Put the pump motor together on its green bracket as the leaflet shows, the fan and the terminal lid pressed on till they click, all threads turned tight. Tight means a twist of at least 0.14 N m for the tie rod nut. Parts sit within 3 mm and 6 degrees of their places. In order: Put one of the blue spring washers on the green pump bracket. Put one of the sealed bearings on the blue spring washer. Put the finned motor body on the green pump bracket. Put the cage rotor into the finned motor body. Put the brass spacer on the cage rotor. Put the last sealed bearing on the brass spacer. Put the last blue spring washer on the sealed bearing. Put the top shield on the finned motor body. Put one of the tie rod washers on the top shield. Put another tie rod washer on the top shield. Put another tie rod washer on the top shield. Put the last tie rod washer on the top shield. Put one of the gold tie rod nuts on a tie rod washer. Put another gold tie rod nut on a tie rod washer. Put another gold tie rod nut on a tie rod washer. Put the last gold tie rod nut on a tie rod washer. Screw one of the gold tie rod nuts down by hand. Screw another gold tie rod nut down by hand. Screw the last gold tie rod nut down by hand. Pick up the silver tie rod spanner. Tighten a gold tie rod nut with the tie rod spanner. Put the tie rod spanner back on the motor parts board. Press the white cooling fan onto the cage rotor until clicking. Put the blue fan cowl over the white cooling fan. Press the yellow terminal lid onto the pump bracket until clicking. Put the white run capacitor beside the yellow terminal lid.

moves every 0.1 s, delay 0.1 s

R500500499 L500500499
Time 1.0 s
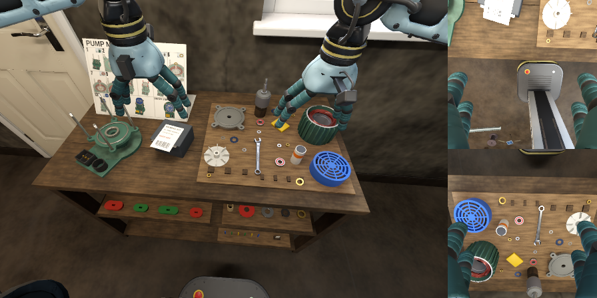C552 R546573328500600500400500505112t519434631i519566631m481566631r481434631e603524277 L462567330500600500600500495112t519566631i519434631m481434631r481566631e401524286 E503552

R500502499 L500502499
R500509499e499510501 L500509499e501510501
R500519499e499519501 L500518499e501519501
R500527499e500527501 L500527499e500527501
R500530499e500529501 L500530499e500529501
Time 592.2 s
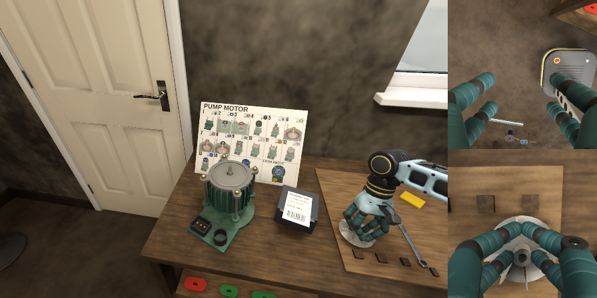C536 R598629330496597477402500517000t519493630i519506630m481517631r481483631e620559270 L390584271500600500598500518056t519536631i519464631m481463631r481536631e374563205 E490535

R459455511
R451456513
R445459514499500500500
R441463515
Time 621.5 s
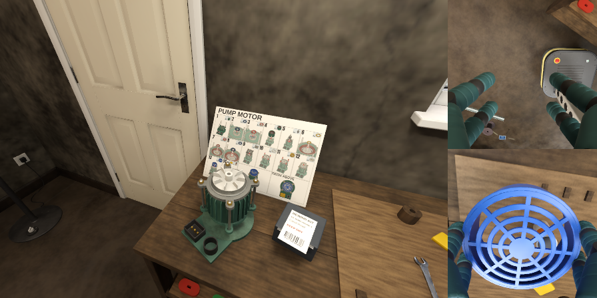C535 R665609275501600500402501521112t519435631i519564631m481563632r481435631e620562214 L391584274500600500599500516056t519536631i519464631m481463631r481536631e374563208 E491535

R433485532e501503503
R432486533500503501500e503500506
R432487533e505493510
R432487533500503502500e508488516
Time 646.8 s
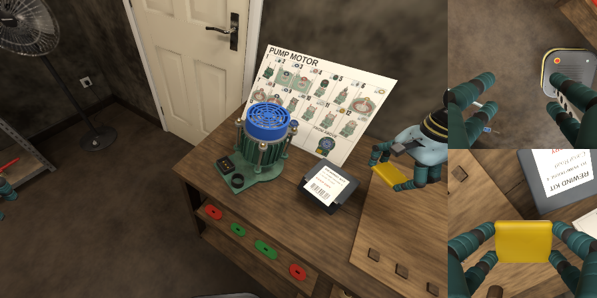C549 R598597318501600500468500595057t518465630i519538631m481537631r481465631e627551247 L396579285500600500600500508056t519536631i519464631m481463631r481536631e373558221 E496549

R431476520500495501500e482494556
R432476520500495501500e477491558
R432475520500495501500e473488557
R432476520500496501500
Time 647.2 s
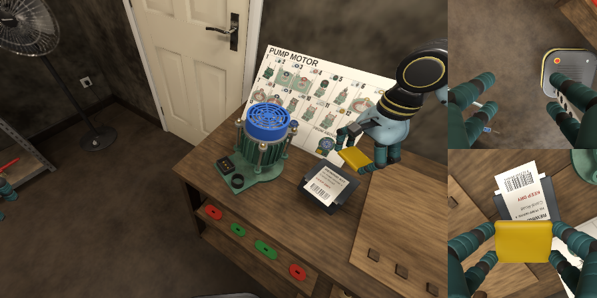C549 R576589324501600500463500593057t518465630i519538631m481537631r481465631e622550265 L396579285500600500600500508056t519536631i519464631m481463631r481536631e373558220 E496549

R432476520501496501500
R431477520501495500500
R431479520501495500500
R430481520501495501500
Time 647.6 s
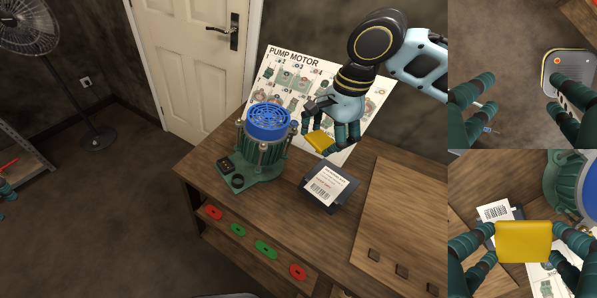C549 R555582331501600500459501591057t518465630i519538631m481537631r481465631e611546283 L396579285500600500600500508056t519536631i519464631m481463631r481536631e373558220 E496549

R430484520501495501500e445486540
R430487520501495501500e441486536
R430492520501495501500e439488531
R433497520501495501500e438491526
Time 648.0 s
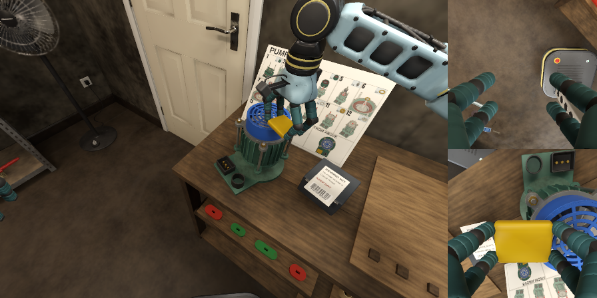C549 R532576338501600499454501589057t518465630i519538631m481537631r481465631e593542297 L396579285500600500600500508056t519536631i519464631m481463631r481536631e373558220 E496549

R441509518501496501500
R450521515501497501500
R462539512501497501500
R471554509
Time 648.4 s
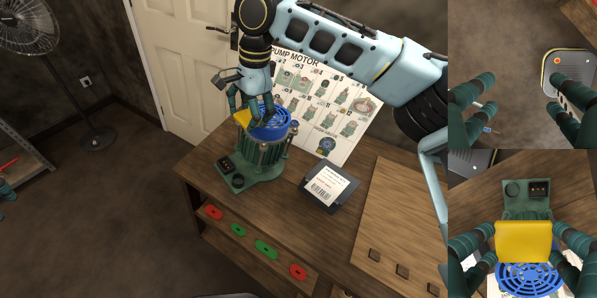C549 R512577344501600499450501586057t518465630i519538631m481537631r481465631e575540304 L396579285500600500600500508056t519536631i519464631m481463631r481536631e373558220 E496549

R478565507
R483570505501499501500e488531504
R488571504e491530502
R492568502501499501500e493528501
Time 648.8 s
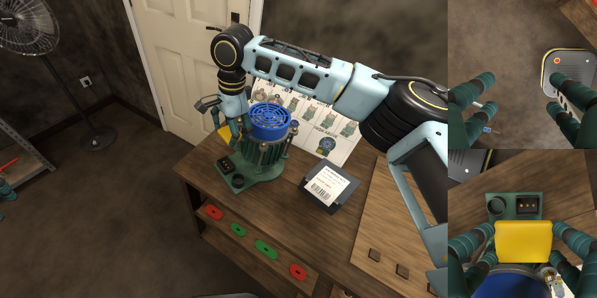C549 R503596346501600499448501585057t518465630i519538631m481537631r481465631e568549307 L396579285500600500600500508056t519536631i519464631m481463631r481536631e373558220 E496549

R497560501
R500549500
R501532499
R502517499
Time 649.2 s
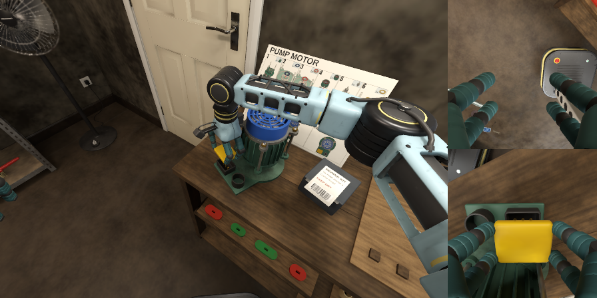C549 R501615347500600499447501585057t518465630i519538631m481537631r481465631e566557307 L396578285500600500600500508056t519536631i519464631m481463631r481536631e373558220 E496549

hold
hold
hold
hold
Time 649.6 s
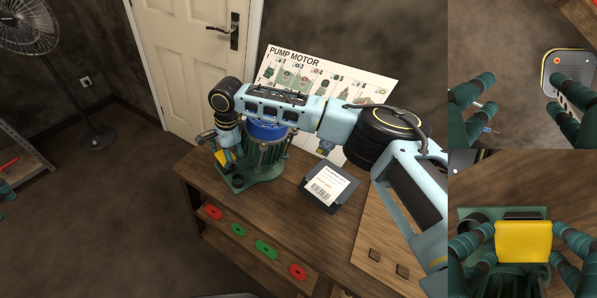C549 R501619347500600500447500585057t518465630i519538631m481537631r481465631e566559307 L396578285500600500600500508056t519536631i519464631m481463631r481536631e373558220 E496549

hold
hold
hold
R502499500
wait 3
R501504499
R501509499500499500500
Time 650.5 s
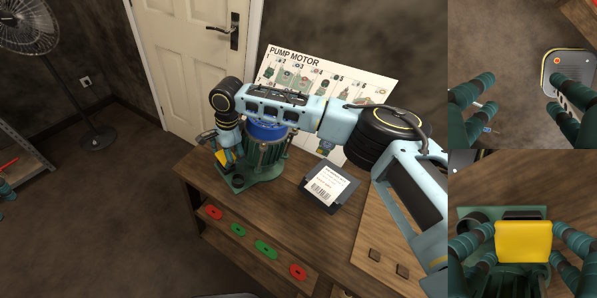C549 R501619347500600500447500585057t518465630i519538631m481537631r481465631e566559307 L396578285500600500600500508056t519536631i519464631m481463631r481536631e373558220 E496549

R501514499
R501516499501498500500
R501512499501499500500
hold
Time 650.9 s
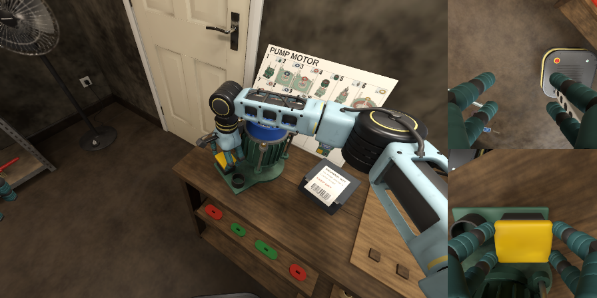C549 R501623347500600500447500585057t518465630i519538631m481537631r481465631e566560306 L396578285500600500600500508056t519536631i519464631m481463631r481536631e373558220 E496549

hold
hold
hold
R501502499
R501503499
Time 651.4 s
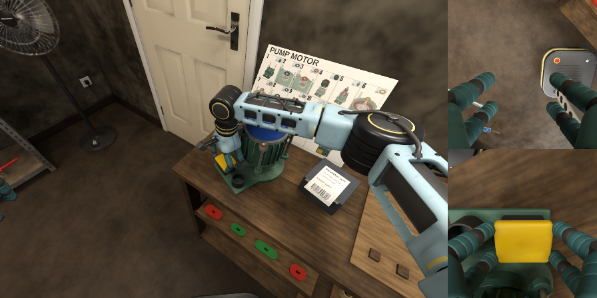C549 R501625347500600500446500584057t518465630i519538631m481537631r481465631e566561306 L396578285500600500600500508056t519536631i519464631m481463631r481536631e373558220 E496549

R501503499
hold
hold
R501502499t500524495i500461488m500461488r500536489
R501504499t500526494i500458486m500459486r500539487
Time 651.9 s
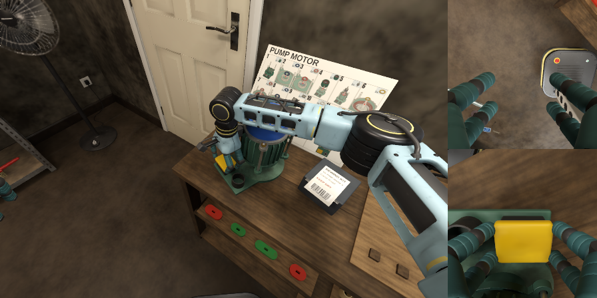C549 R501626347500600500446500584057t518465630i519538631m481537631r481465631e566562306 L396578285500600500600500508056t519536631i519464631m481463631r481536631e373558220 E496549

R501506499t500526493i500458485m500458485r500540486
R501505499
R501505499
R501506499t500527493
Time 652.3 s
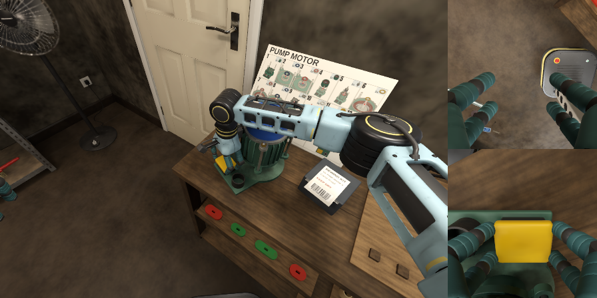C549 R501627347500600500446500584056t518465630i519538631m481537631r481465631e566562306 L396578285500600500600500508056t519536631i519464631m481463631r481536631e373558220 E496549

R501508499
R501509499
hold
hold
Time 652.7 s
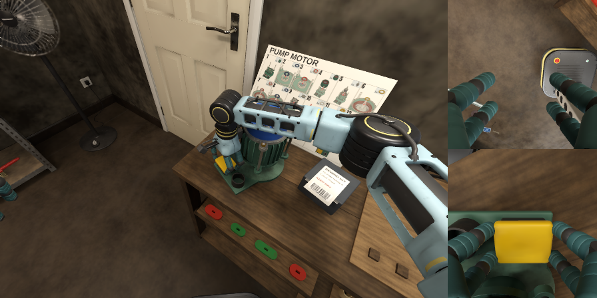C549 R501628348500600501446499584056t518465630i519537631m481537631r481465631e565563307 L396578285500600500600500508056t519536631i519464631m481463631r481536631e373558221 E496549

hold
R501508499
R501509499
hold
R501510499
R501510499499500500500
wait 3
R501507499
R501505499
R501502499
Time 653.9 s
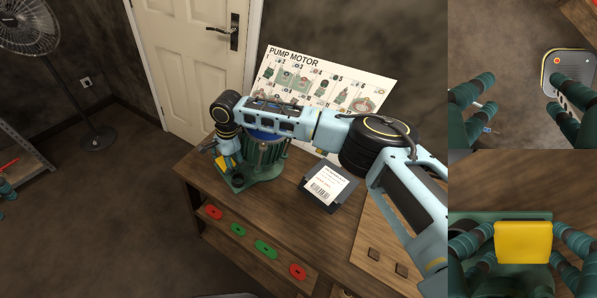C549 R501628348500600501446499584056t518465630i519537631m481537631r481465631e565563307 L396578286500600500600500508056t519536631i519464631m481463631r481536631e373558221 E496549

R501500499
R501499499
R501498499
R501498499
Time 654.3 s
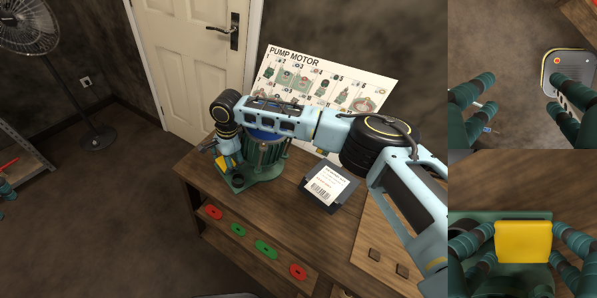C549 R501627347500600500446500584056t518465630i519537631m481537631r481465631e566563306 L396578285500600500600500508056t519536631i519464631m481463631r481536631e373558221 E496549

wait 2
Rt500514498i500478496m500478496r500522496
Rt500499500i500499500m500499500r500499500
Rt500498500i500502500m500502500r500498500
Rt500496500i500504500m500504500r500496500
Rt500493500i500506500m500506500r500494500
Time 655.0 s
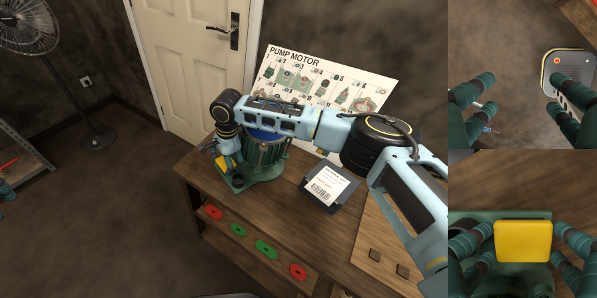C549 R501627347500600500446500584061t518462631i519540631m481539631r481462631e566563306 L396578285500600500600500508056t519536631i519464631m481463631r481536631e373558220 E496549

R501499499i500506500m500506500r500494500
Ri500502500m500502500r500496500
Rt500499500
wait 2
R501485499
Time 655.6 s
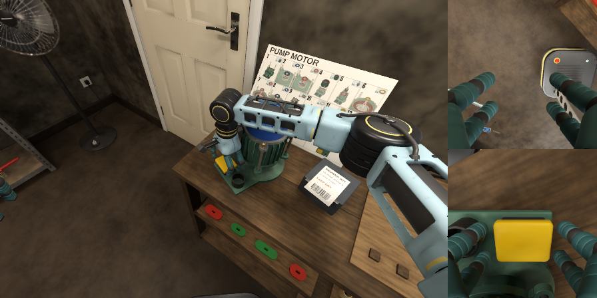C549 R501627347500600500446500584072t518456631i519544631m481544631r481456631e566563306 L396578285500600500600500508056t519536631i519464631m481463631r481536631e373558220 E496549

R501469499e501484502
R502450499e504474502
R503438498
R507431496
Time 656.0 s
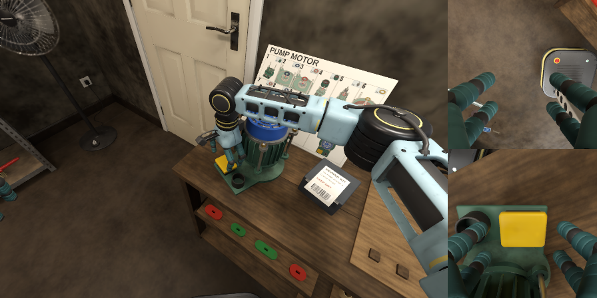C549 R501617347500600500446500584072t518456631i519544631m481544631r481456631e567559306 L396578285500600500600500508056t519536631i519464631m481463631r481536631e373558220 E496549

R510428495
R514427493
R518428491
R525433488e517471494
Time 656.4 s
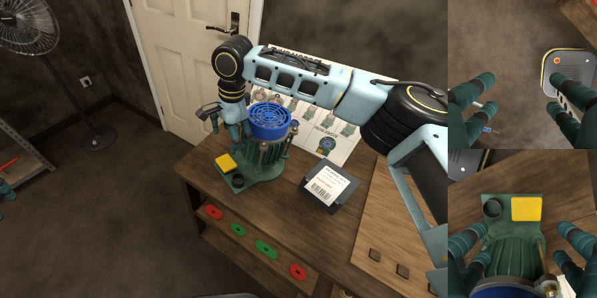C549 R504597346500600501446499584072t518456631i519544631m481544631r481456631e570549306 L396578285500600500600500508056t519536631i519464631m481463631r481536631e373558220 E496549

R534441484e526474491
R546457479
R557474474
R564491470
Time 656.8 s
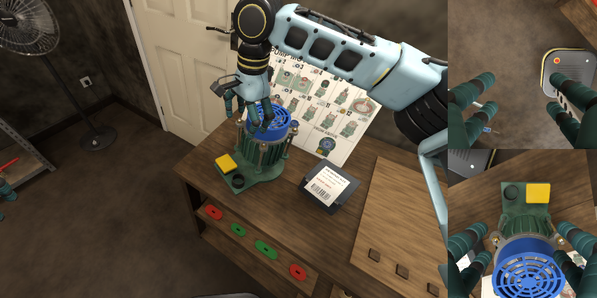C549 R515578341500600501446499584072t518456631i519544631m481544631r481456631e578541304 L396579285500600500600500508056t519536631i519464631m481463631r481536631e373558220 E496549

R567502469
R568511469
R567516469
R565523469e554514454
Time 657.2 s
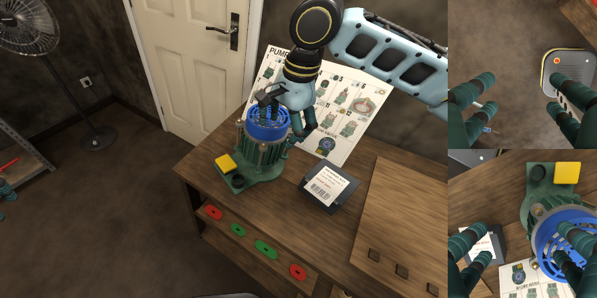C549 R535578332499600501446498584072t518456631i519544631m481544631r481456631e597544295 L396579285500600500600500508056t519536631i519464631m481463631r481536631e373558220 E496549

R563528469e549513450
R562532470e544512446
R561534470
R561534471
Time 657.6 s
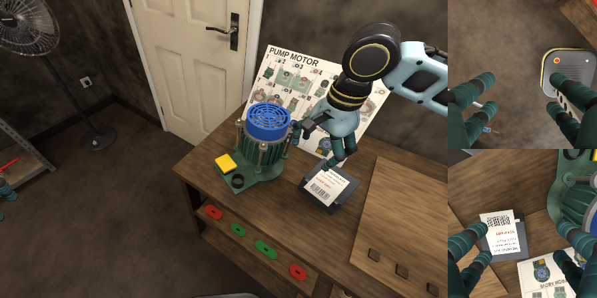C549 R555586323500600501446499584072t518456631i519544631m481544631r481456631e613548280 L396579285500600500600500508056t519536631i519464631m481463631r481536631e373558220 E496549

R561535471
R561535471
R560535471
R560534471
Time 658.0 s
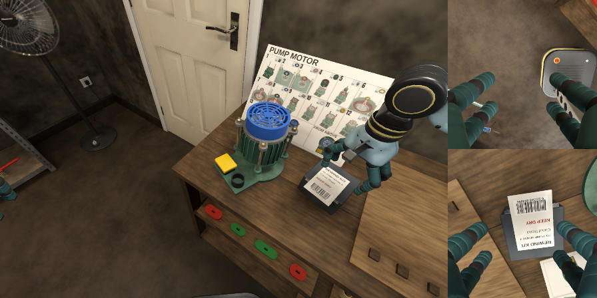C549 R574597314499600501446499584072t518456631i519544631m481544631r481456631e624551259 L396578285500600500600500508056t519536631i519464631m481463631r481536631e373558221 E496549

R560534471
R559534471
R559536472
R558537472
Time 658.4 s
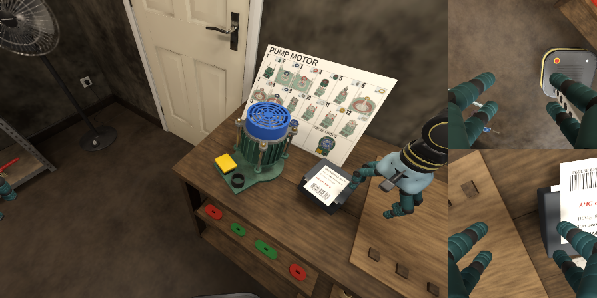C549 R593609306499600500446499584072t518456631i519544631m481544631r481456631e627551239 L396578285500600500600500508056t519536631i519464631m481463631r481536631e373558221 E496549

R557537473
R553536474e495497466
R547532477
R533522483
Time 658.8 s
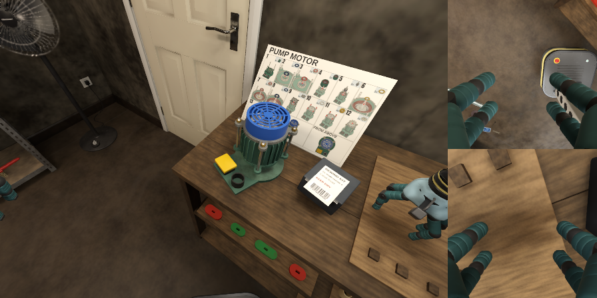C549 R611621298499600500446500584072t518456631i519544631m481544631r481456631e626550226 L396579285500600500600500508056t519536631i519464631m481463631r481536631e373558221 E496549

R518512490
hold
R502501498
hold
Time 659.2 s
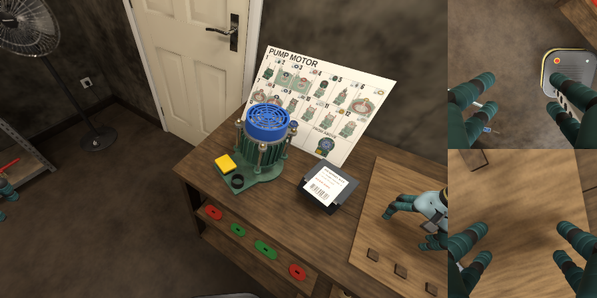C549 R617626295500600500446500584072t518456631i519544631m481544631r481456631e625550222 L396579285500600500600500508056t519536631i519464631m481463631r481536631e373558221 E496549

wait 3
R499500500
hold
R499500500
hold
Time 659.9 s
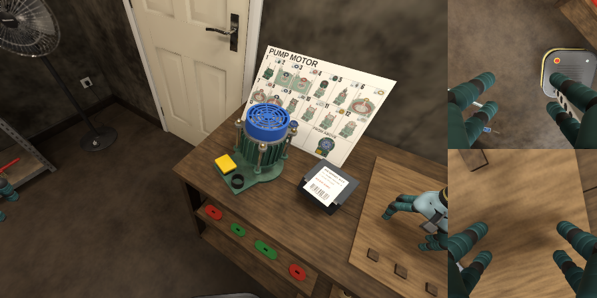C549 R617626295500600500446500584072t518456631i519544631m481544631r481456631e625550222 L396579285500600500600500508056t519536631i519464631m481463631r481536631e373558221 E496549

hold
Rt500513500i500488500m500488500r500512500
hold
R500499500t500512500i500488500m500488500r500512500
Rt500505500i500490500r500510500
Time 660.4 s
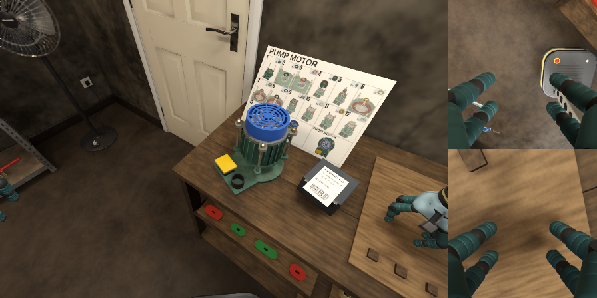C549 R617626295500600500446500584051t518467631i519535631m481534631r481465631e625550222 L396579285500600500600500508056t519536631i519464631m481463631r481536631e373558221 E496549

Rt500505500i500495500m500495500r500505500
Rt500501500i500498500m500498500r500501500
Rt500507499i500490498m500489498r500510498
Rt500502500i500497500m500497500r500503500
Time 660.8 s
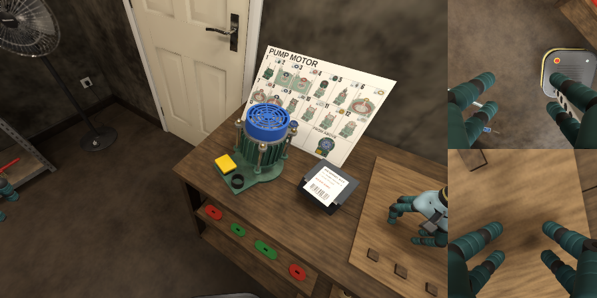C549 R617626295500600500446500584040t518472631i519528631m481529631r481471631e625550222 L396579285500600500600500508056t519536631i519464631m481463631r481536631e373558221 E496549

Rt500509498i500486496m500486496r500514496
Rt500499501i500502501m500502501r500498501
Ri500504501r500496501
hold
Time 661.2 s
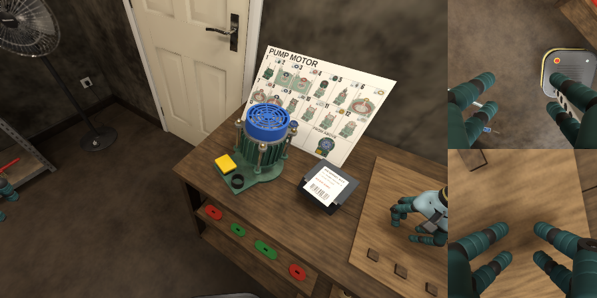C549 R617626295500600500446500584025t518478630i519520629m481520629r481480630e625550222 L396579285500600500600500508056t519536631i519464631m481463631r481536631e373558221 E496549

Rt500498500
Rm500501500
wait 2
B500500499
B500500489
B500500472
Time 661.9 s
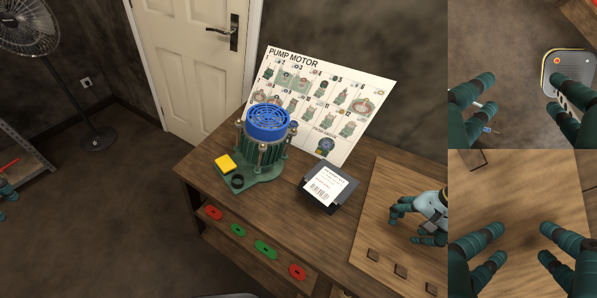C549 R617626295500600500446500584036t518474631i519526631m481526631r481474631e625550222 L396579285500600500600500508056t519536631i519464631m481463631r481536631e373558221 E496549

R500500499 B500500456
B501500449
B501500453
B500500467
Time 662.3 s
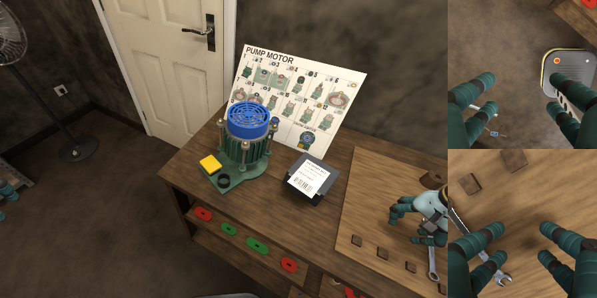C549 R617626295500600500446500584036t518474631i519526631m481526631r481474631e625550222 L396579285500600500600500508056t519536631i519464631m481463631r481536631e373558221 E496549

hold
hold
hold
hold
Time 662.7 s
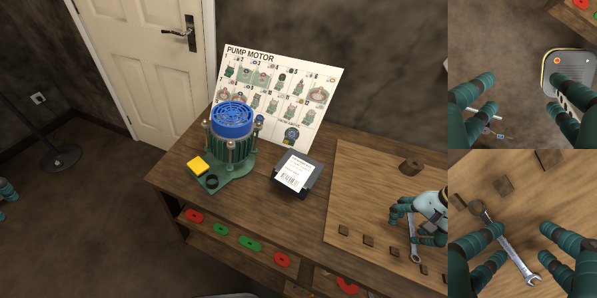C549 R617626295500600500446500584036t518474631i519526631m481526631r481474631e625550222 L395579285500600500600500508056t519536631i519464631m481463631r481536631e373558221 E496549

hold
hold
hold
E491498
E468494
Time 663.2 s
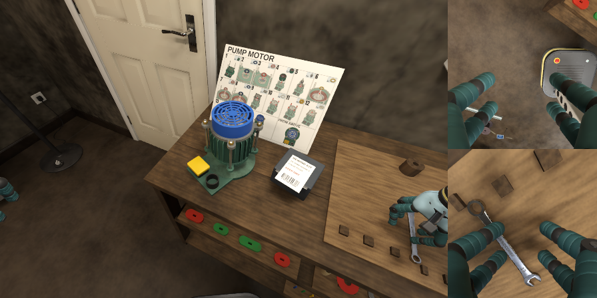C549 R617626295500600500446500584036t518474631i519526631m481526631r481474631e625550222 L396579285500600500600500508056t519536631i519464631m481463631r481536631e373558221 E496549

E436487
E404481
E377475
E361472
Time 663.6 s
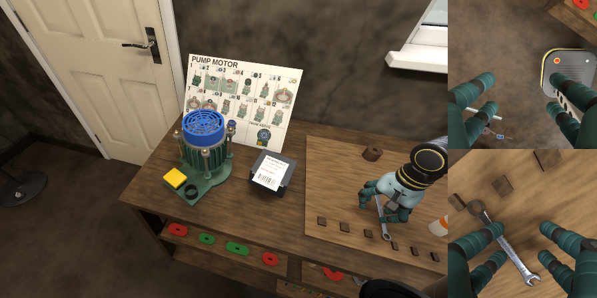C546 R600627319500600500429500570036t518474631i519526631m481526631r481474631e624551249 L386580261500600500596500529056t519536631i519464631m481463631r481536631e378559192 E483546

E358472
E369474
E392478
E425485
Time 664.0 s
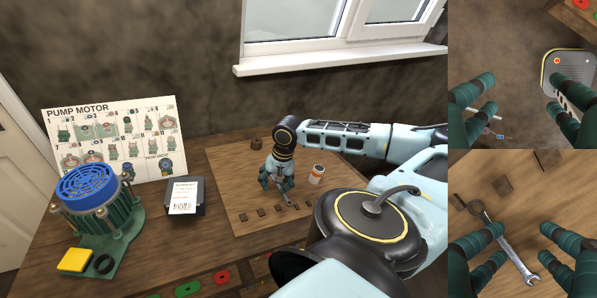C539 R533630358500600500402500518036t518474631i519526631m481526631r481474631e591553314 L388583190500600500563500578056t519536631i519464631m481463631r481536631e420561129 E449539

hold
hold
hold
hold
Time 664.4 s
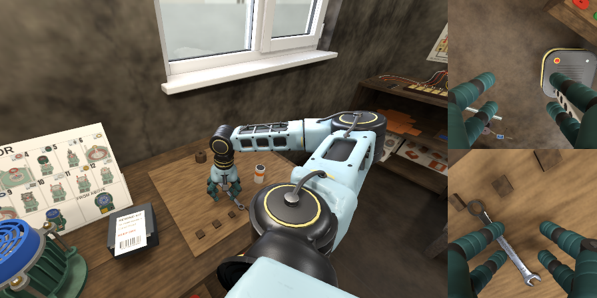C536 R499631362500600500400500493036t518474631i519526631m481526631r481474631e567555334 L401584163500600500541500591056t519536631i519464631m481463631r481536631e447562112 E435536

hold
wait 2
R510494506
R520488514
R532480523500499500500
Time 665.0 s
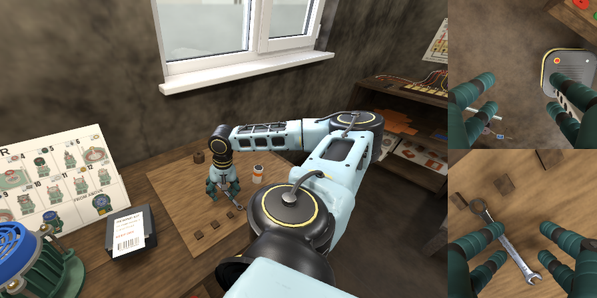C536 R499630363500600500400500492036t518474631i519526631m481526631r481474631e566555334 L402584162500600500540500591056t519536631i519464631m481463631r481536631e448562111 E434536

R541476530
R546473534500499500500
R549472535500499500500e514498483
R550473536e511500486
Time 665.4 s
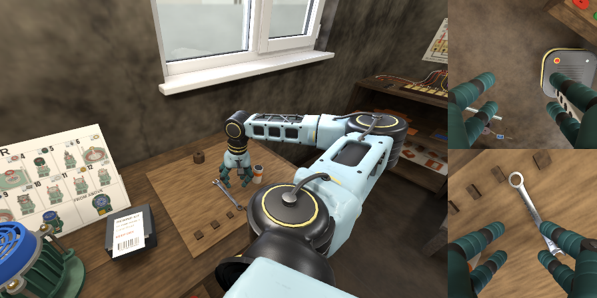C536 R511622372500600500400500491036t518474631i519526631m481526631r481474631e571553329 L402584162500600500540500591056t519536631i519464631m481463631r481536631e448562111 E434536

R550474536e507501491
R547477535501499499500e504501495
R542481531501499499500
R530488521
